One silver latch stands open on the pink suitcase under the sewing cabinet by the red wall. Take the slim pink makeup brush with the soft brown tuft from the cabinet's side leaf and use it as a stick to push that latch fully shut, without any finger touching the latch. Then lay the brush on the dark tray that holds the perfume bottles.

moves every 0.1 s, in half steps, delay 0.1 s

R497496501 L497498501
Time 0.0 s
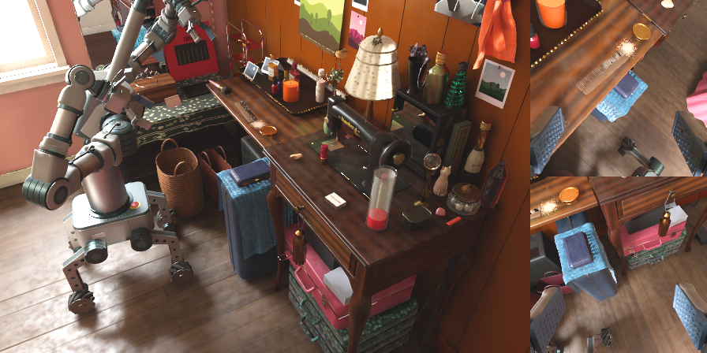C538 R411661526574565516514509401096e344686472 L440650649554570454459474413096e380666725

B501498500
B502491500
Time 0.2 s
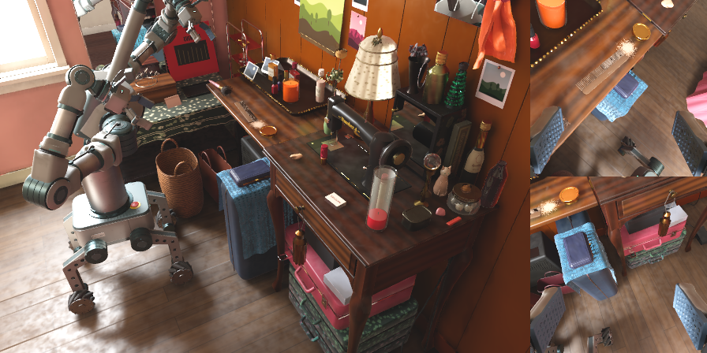C538 R411661526574565516514509401096e344686472 L440650649554570454459474413096e380666725

B504481500
B507472501
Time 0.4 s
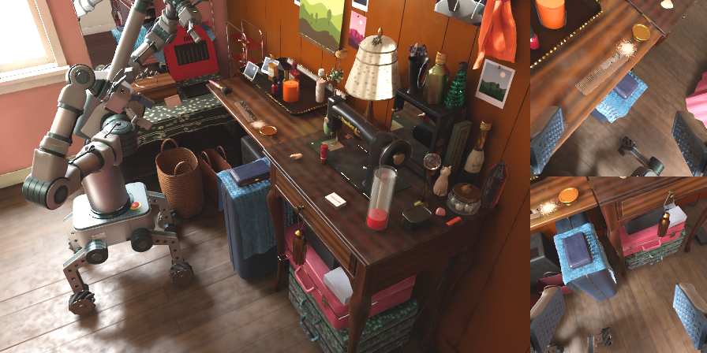C538 R411660526574565516514508401096e345686471 L441650649554570453459473413096e381666723

L503496488 B509463501
B511456501
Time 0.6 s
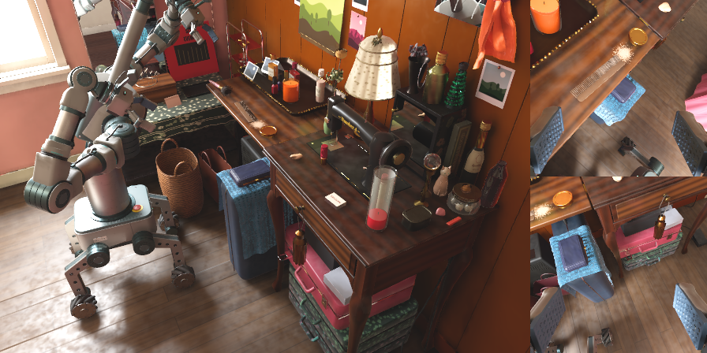C538 R417660518574565516514508401096e351686462 L446650641554570453459474413096e387666715

B512449501
B514444501
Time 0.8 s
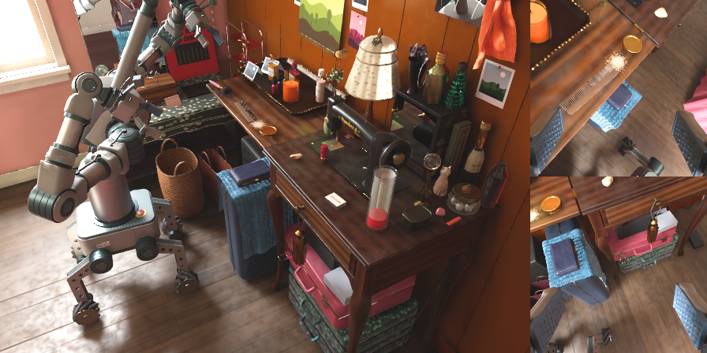C538 R423661508574565516514508401096e357686453 L452650631554570454459474413096e393665705

B515439501
B516436501
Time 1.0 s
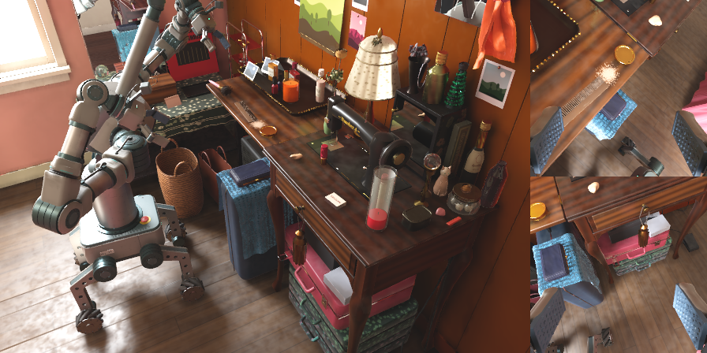C538 R431661497574565516514508401096e365686442 L460650620555570454459474412096e400666695

B516434501
B516432501
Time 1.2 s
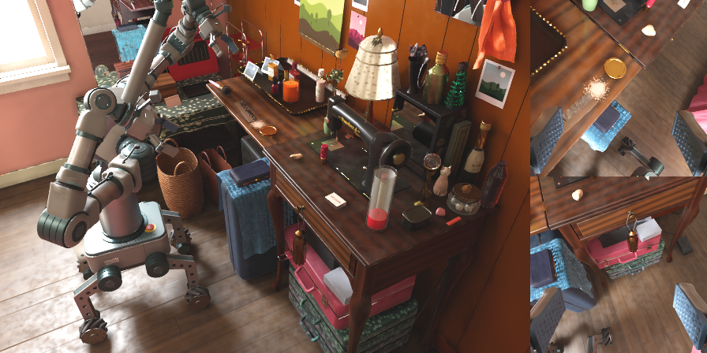C538 R439661485574565517514509401096e373686430 L468650608555570454460474412096e408666683

B516432501
B516434500
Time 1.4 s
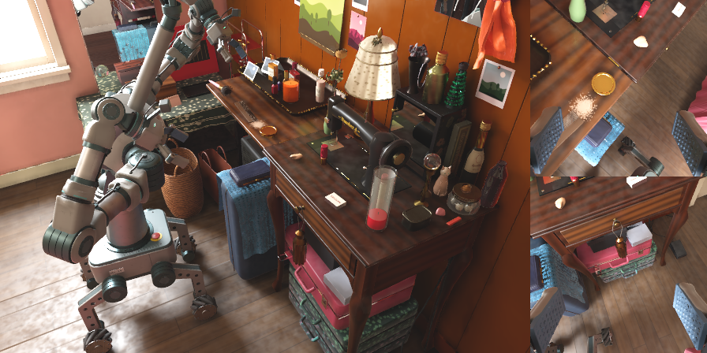C538 R448661472574565517515509401096e382686418 L476650596555570454460474412096e416666670

B516437500
B515441501
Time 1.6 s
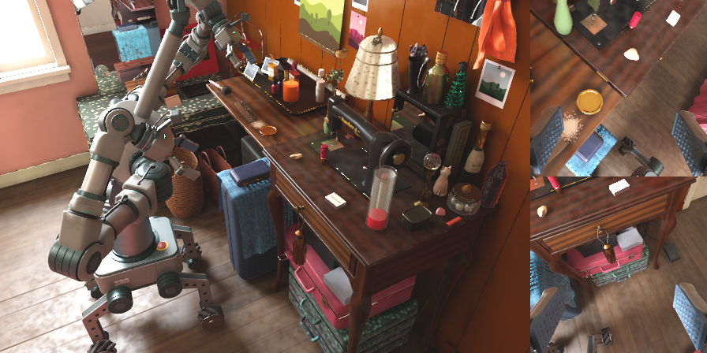C538 R456661460574565517515509401096e390685406 L485650584555570454460474412096e424666659

B513446501
B512452501
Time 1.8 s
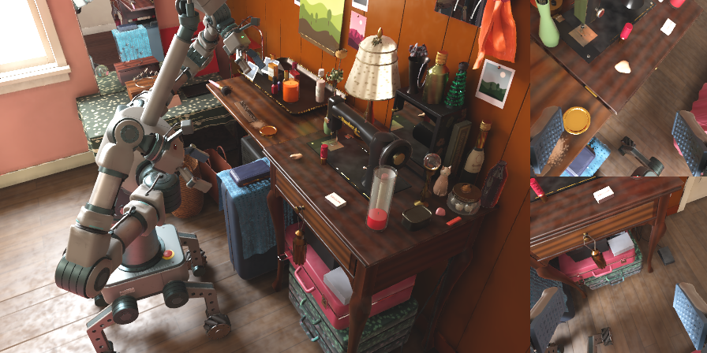C538 R464661450574565517515509402096e397685396 L492650573555570454460474412096e431666649

B510459501
B508467500
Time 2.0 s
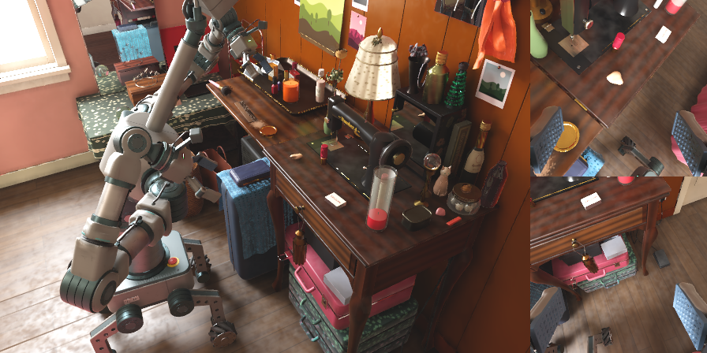C538 R468661444574565517515509402096e400685392 L496650567555570454460474412096e434666645

B506476500
B504485500
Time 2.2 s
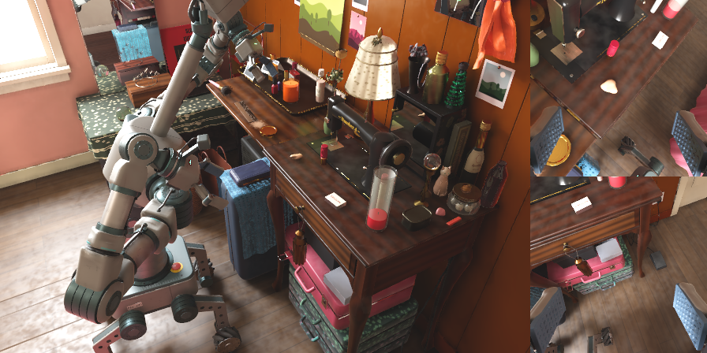C538 R472661438574565517515509402096e406685384 L500650561555570454460474412096e439666637

hold
hold
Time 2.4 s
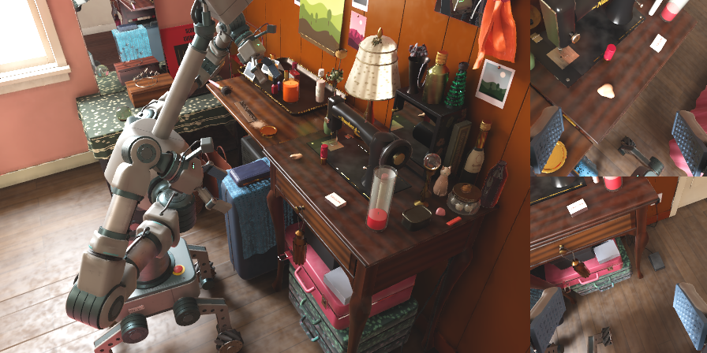C538 R473661436574565517515509402096e407685382 L501650560555570454460474412096e440666636

hold
hold
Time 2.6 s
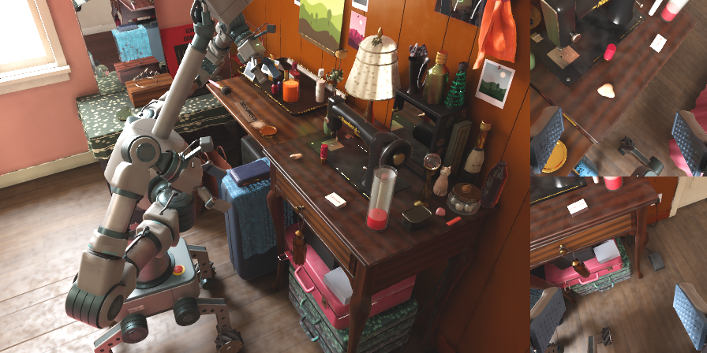C538 R473661438574565517515508401096e407685383 L500650561555570454460474412096e440666636

hold
hold
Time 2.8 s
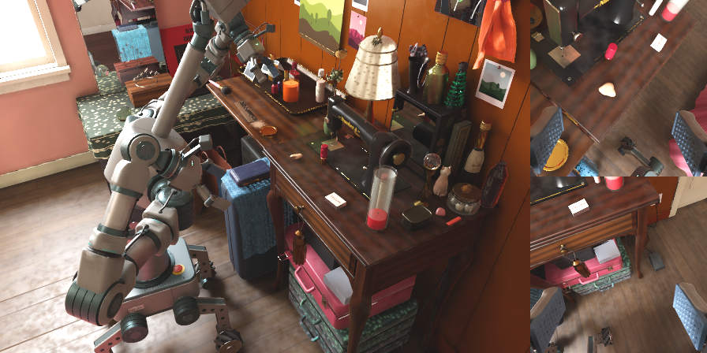C538 R473661438574565517515508401096e407685382 L501650561555570454460474412096e440666636

hold
hold
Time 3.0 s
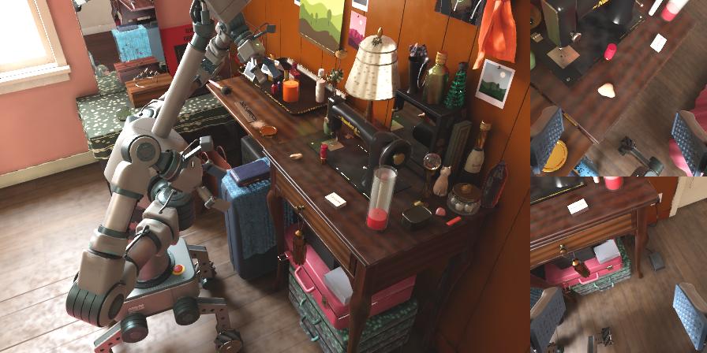C538 R473661437574565517515509402096e407685382 L501650560555570454460474412096e440666635

hold
hold
L492506523496498495460
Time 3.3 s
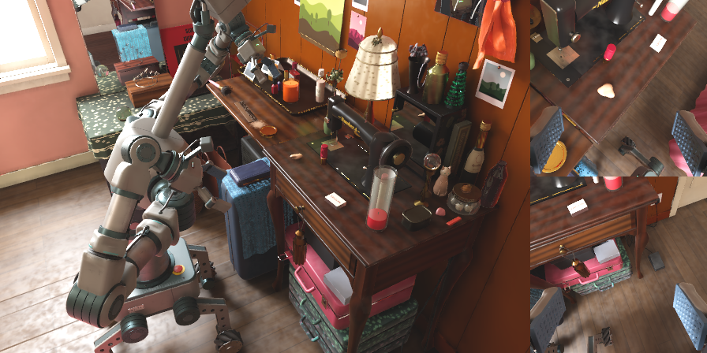C538 R473661437574565517515509402096e407686382 L501650560555570454460474412096e441666635

L489516547492496490460
L484526577488494485460
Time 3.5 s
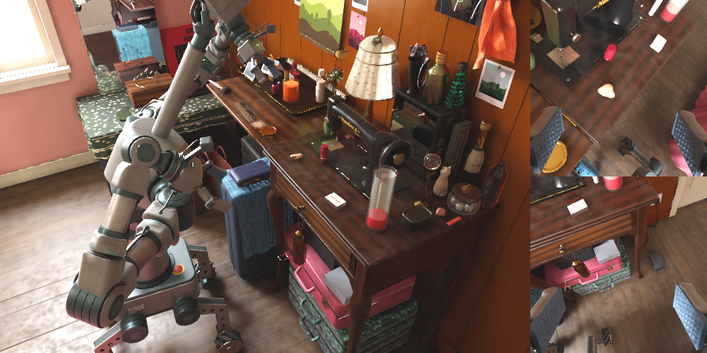C538 R473661437574565517515509402096e407686382 L500651563557568454460473412094e437670639

L482532595486492481460
L478536605485490479465
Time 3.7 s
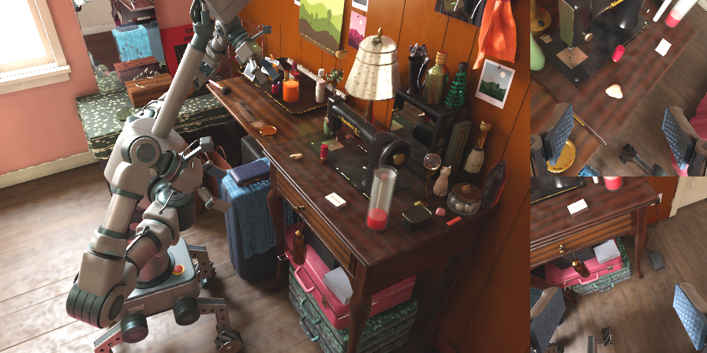C538 R473661437574565517515509402096e407685382 L499655572562562452461472412063e429678647

L478536605485490479500
L477538602484490480500
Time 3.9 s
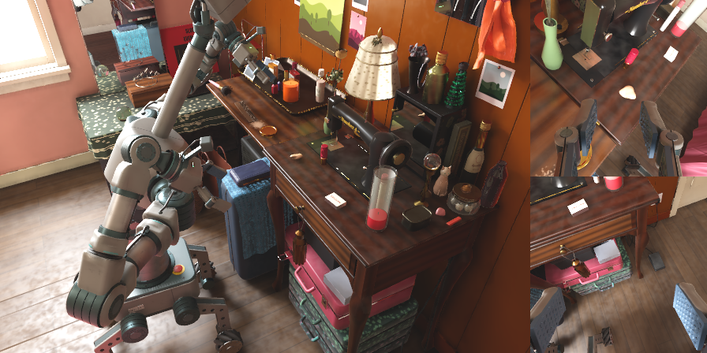C538 R473661437574565517515509402096e407686382 L497658581567556452462470413037e423683651

L479538600484488480500e374564533
L479536603484488480500e363548521
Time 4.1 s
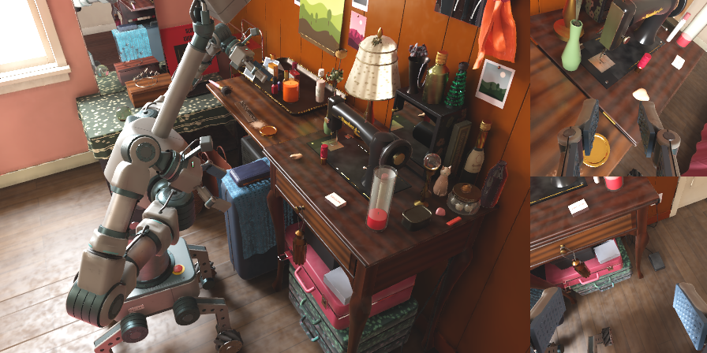C538 R473661437574565517515509402096e407686382 L494664594574546451463467413038e404694657

L479536603482486479500
L479538603482484479500
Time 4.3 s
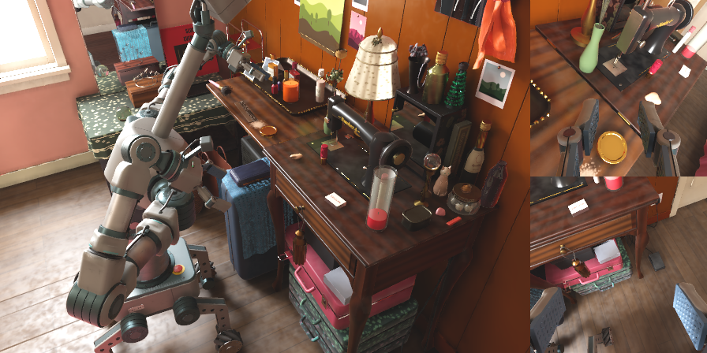C538 R473661437574565517515509402096e407686382 L492668606580537452465465413038e388698658

L480540601484482480500
L480538599484480480500
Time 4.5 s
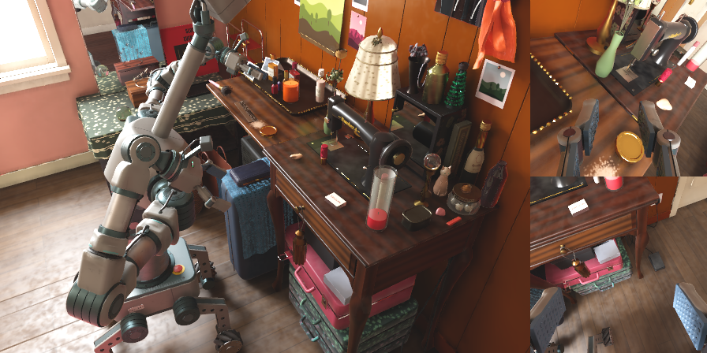C538 R473661437574565517515509402096e407686382 L491671614584529454466462414038e380698658

L480538599483476482500
L480538594485470483500
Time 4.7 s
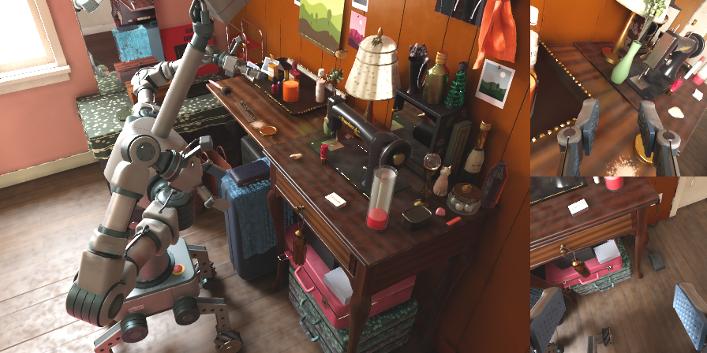C538 R473661437574565517515509402096e407686382 L488677627590518461471458414038e361691653

L481536585486466484500
L481530574487464487500
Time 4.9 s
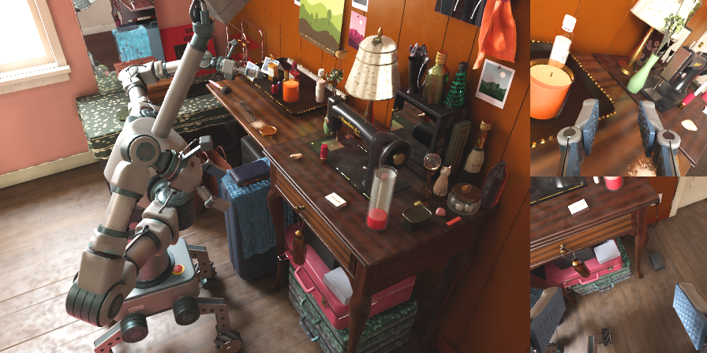C538 R473661437574565517515509402096e407686382 L486681637595511471478455413038e354688649

L482526565488464490500
L484522554488464490500
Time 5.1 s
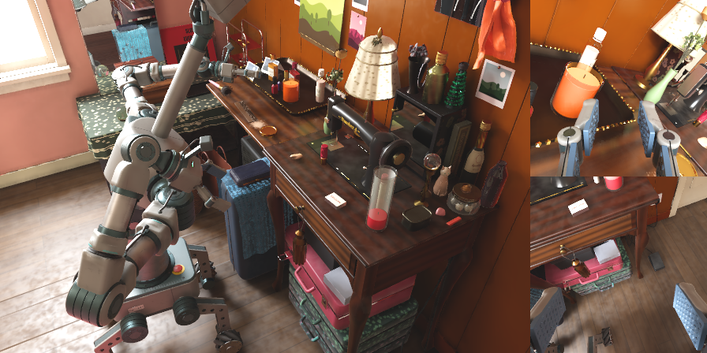C538 R473661437574565517515508402096e407685382 L484685645598505483488451413038e350688647

L486518548488464492500
L486514544489464495500
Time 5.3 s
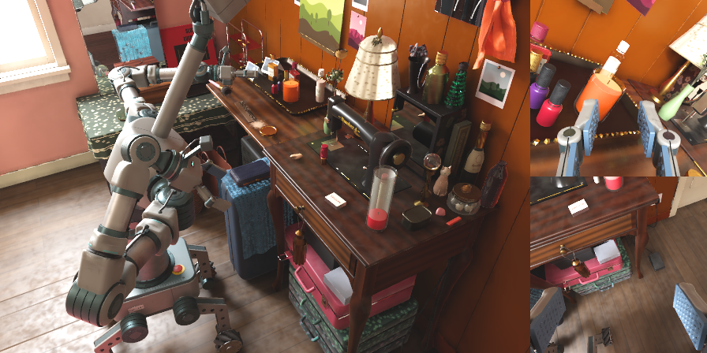C538 R473661437574565517515508402096e407685382 L483687650600502493495449414038e349688647

L485510542489462498500
L484506540488462500500
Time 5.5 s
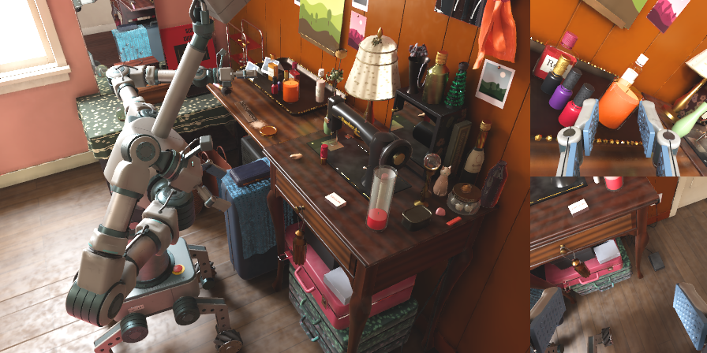C538 R473661437574565517515508402096e407685382 L482689655600500506505445417038e347685645

L485502538487464501500
L486502536487464506500e519442493
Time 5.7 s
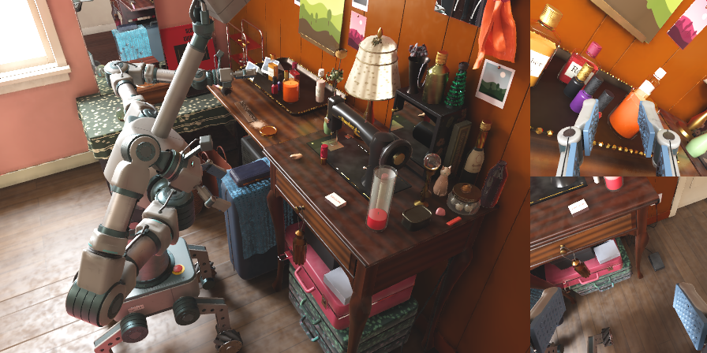C538 R473661437574565517515508401096e407685382 L480690661597500524519441422038e348677644

L486504536487464509500
L484502532488464511500
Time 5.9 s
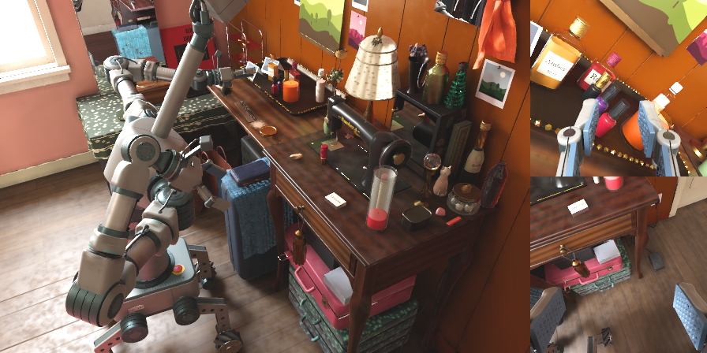C538 R473661437574565517515508401096e407685382 L478690665593504536531437428038e350670643

L481502530487466513500
L477502528486468515500
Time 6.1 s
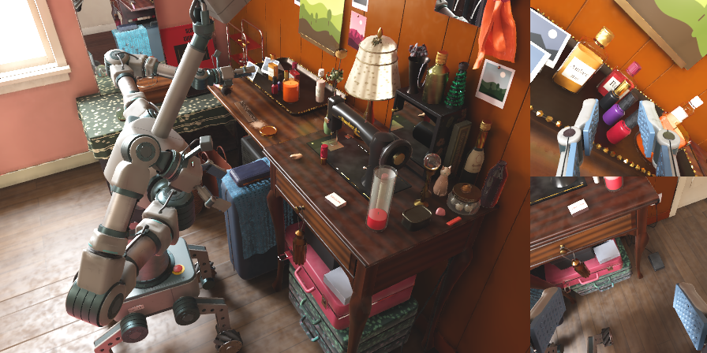C538 R473661437574565517515508401096e407685382 L477691668589508545540436434038e351667642

L476504527485468516500
L472504522485468519500
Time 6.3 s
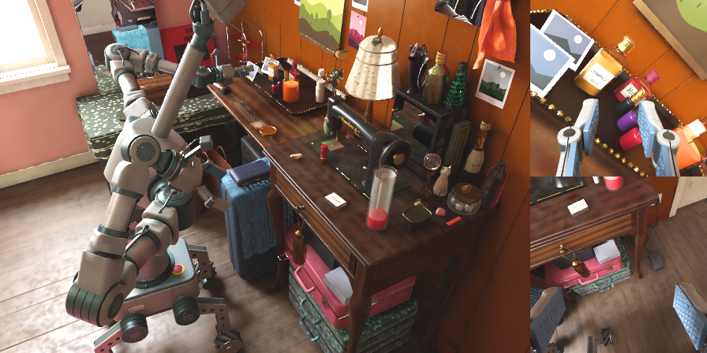C538 R473661437574565517515508401096e407685382 L475692671582516555551435443038e353661640

L469504518485468519500
L466504516485468519500
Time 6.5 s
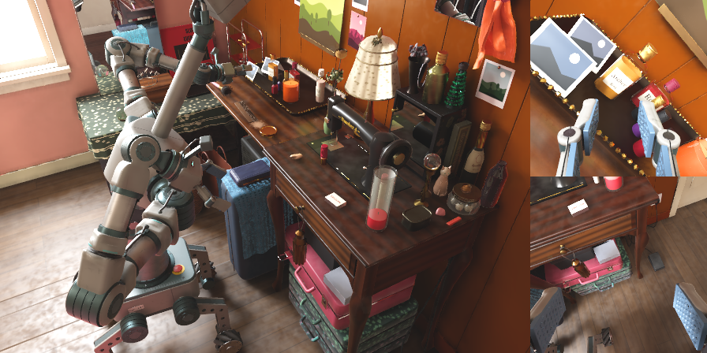C538 R473661437574565517515508401096e407685382 L472692674574524563561436453038e356653637

L466504516485470519500
L464504515485470519500e530460479
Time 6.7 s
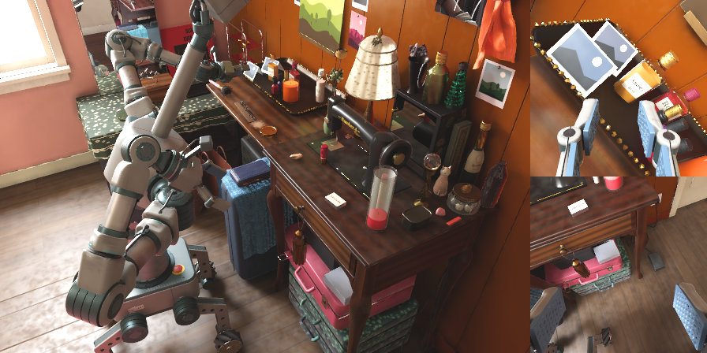C538 R473661437574565517515508401096e407685382 L468693676561535571573439467038e361642631

L461504513485470519500e520488499
L459506512484470521500e514504511
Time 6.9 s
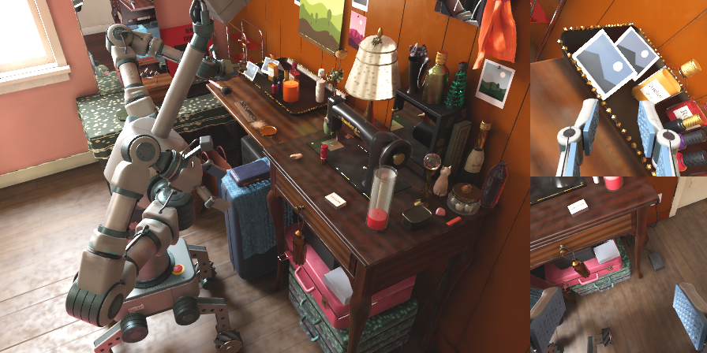C538 R473661437574565517515509401096e407685382 L464694677550543575580443479038e363640630

L459508512486470522500e518508516
L459510509486470522500e526496507
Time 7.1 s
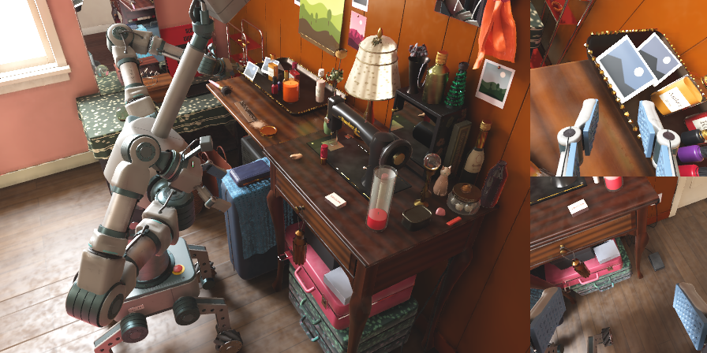C538 R473661437574565517515509402096e407685382 L461695678541548577584447488038e363641631

L459510509484470521500e529494507
L459508509484470521500e529500511
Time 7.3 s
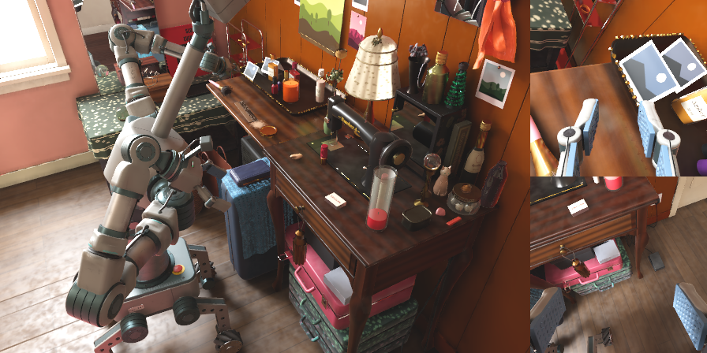C538 R473661437574565517515508402096e407685382 L456696680525557578590456503038e366641632

L460508507486470522500e533494507
L462510507486470522500e538494508
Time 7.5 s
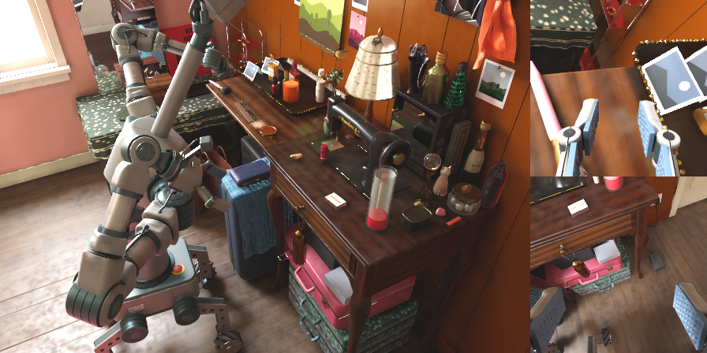C538 R473661437574565517515509402096e407685382 L452698681512563577592463516038e369640633

L465508506486470522500e537504517
L465510506484470521500e540504516
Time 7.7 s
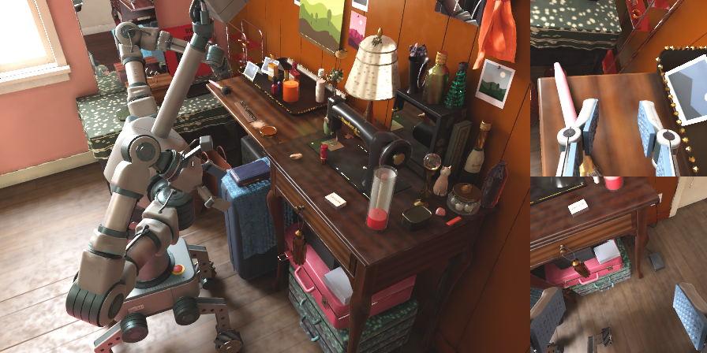C538 R473661437574565517515509402096e407685382 L448699682498567574592472527038e372641634

L468512506484470521500
L475512505486472522500
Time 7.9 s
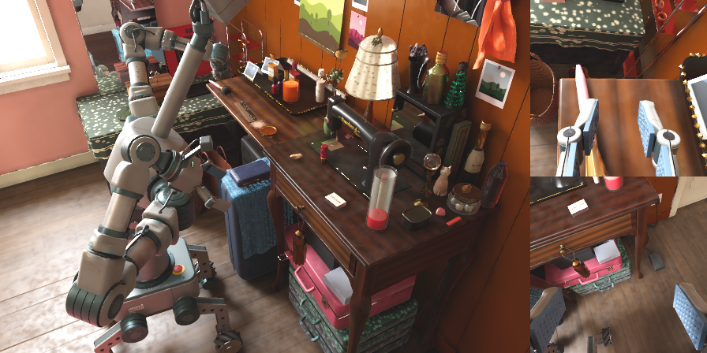C538 R473661437574565517515509402096e407685382 L445700682488570570591479536038e374641635

L481512504487472520500
L486510503489478517500
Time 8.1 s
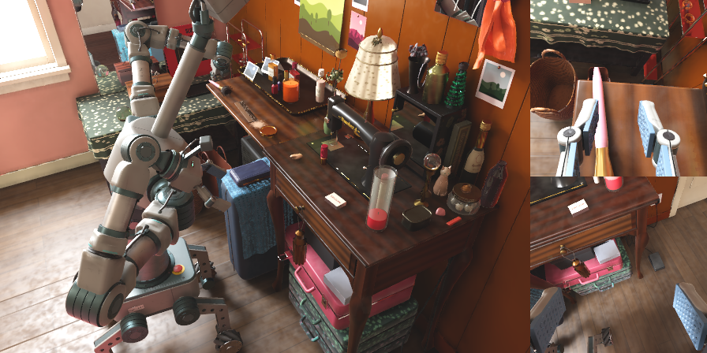C538 R473661437574565517515509402096e407685382 L442702683475573564588489547038e379640635

L489508502492484512500e535510513
L493502500496490507500e520512513
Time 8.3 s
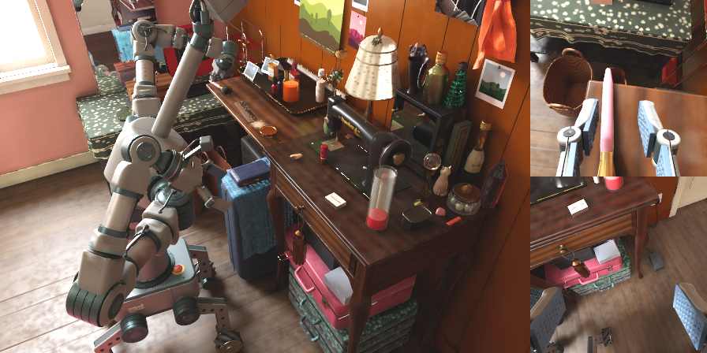C538 R473661437574565517515509402096e407685382 L441703683465573558584497555038e384639635

hold
hold
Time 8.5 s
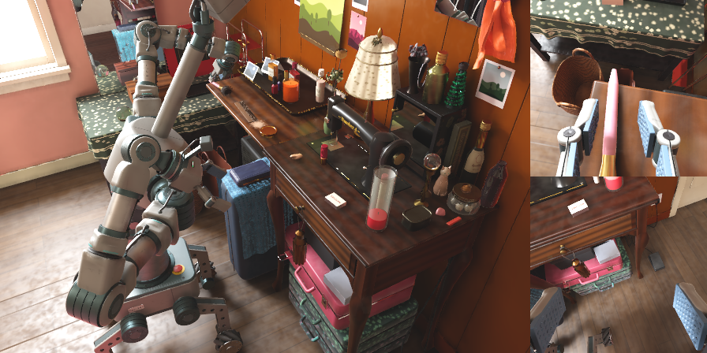C538 R473661437574565517515509402096e407685382 L440704684460573555581500558038e386641637

hold
hold
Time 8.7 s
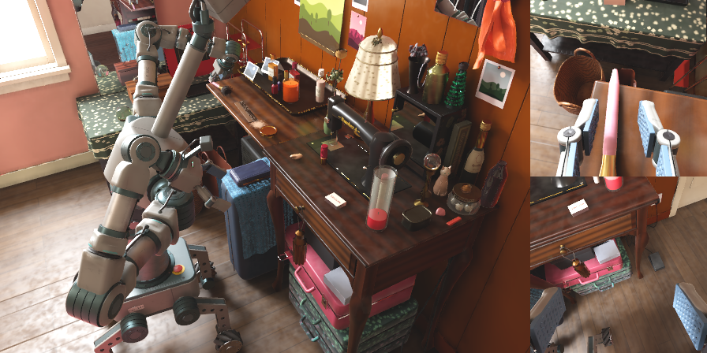C538 R473661437574565517515509402096e407685382 L440704684460573555581500558038e386641637

hold
L497494498
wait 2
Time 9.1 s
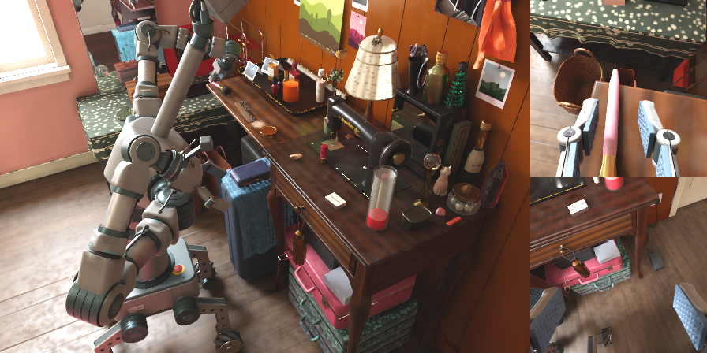C538 R473661437574565517515509402096e407685382 L440704683460573555581500558038e386641637

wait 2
L496498500500502500500
L492502502500504500500
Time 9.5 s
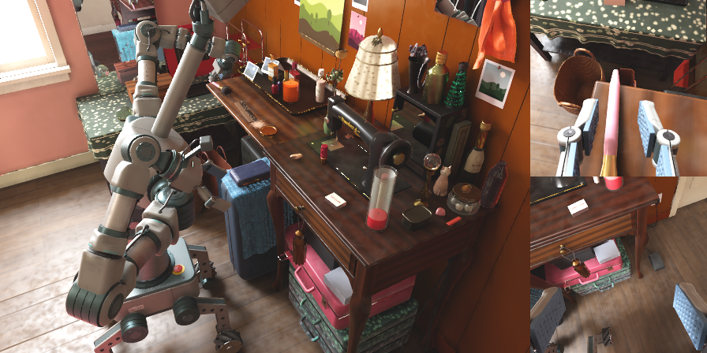C538 R473661437574565517515509402096e407685382 L440704683460573555581500558038e386641637

L490504501
L490506501500504500500
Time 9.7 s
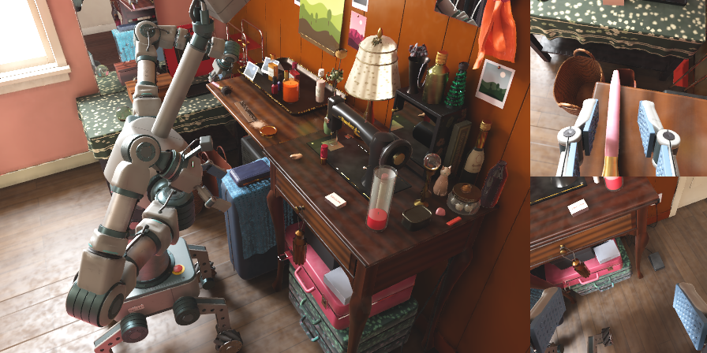C538 R473661437574565517515509402096e407685382 L439704684461573556582500557038e385641637

L493504500
L493504500500504500500
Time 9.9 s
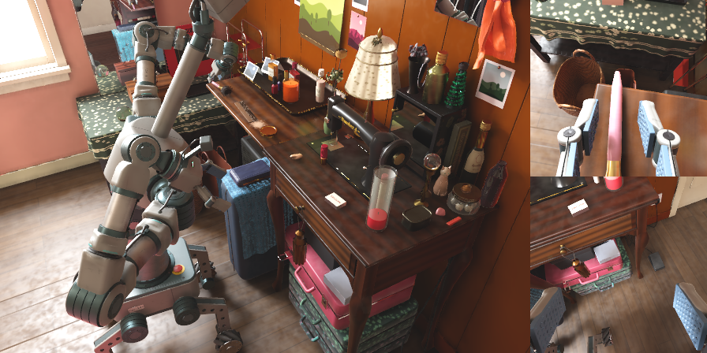C538 R473661437574565517515509402096e407685382 L438705684462573556583500556038e383642638

L492506502
L493506500501502498500
